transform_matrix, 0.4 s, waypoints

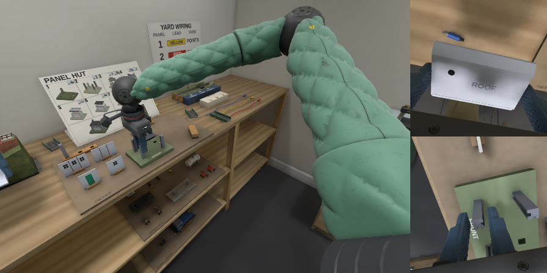R 705 -99 77, 0 0 -100, 95 31 0, 23. L 628 274 160, -16 -5 -98, 31 -95 0, 105. Camera 139 -42 481, 72 -41 -56, -49 -87 1
right matrix: -0.309 0.951 0.005 0.705 0.951 0.309 0.000 -0.099 -0.001 0.005 -1.000 0.077; gripper: 0.023
left matrix: 0.937 0.307 -0.165 0.628 0.302 -0.952 -0.054 0.274 -0.173 0.001 -0.985 0.160; gripper: 0.105

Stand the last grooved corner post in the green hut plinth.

right matrix: -0.309 0.951 0.005 0.706 0.951 0.309 0.000 -0.097 -0.002 0.005 -1.000 0.099
left matrix: 0.938 0.306 -0.164 0.628 0.302 -0.952 -0.054 0.274 -0.172 0.001 -0.985 0.160; gripper: 0.095
